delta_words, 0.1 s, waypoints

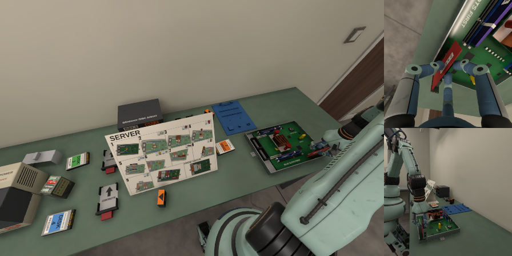R 629 630 352, -1 100 8, -30 -8 95, 19, tips 0 -17 145, 16 10 146, -14 8 144. Base. Camera 695, 0 79 61, 100 0 0

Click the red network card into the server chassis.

R left 1 up 22 near 1 open 4t500498501i502501501m497502502 B500500500
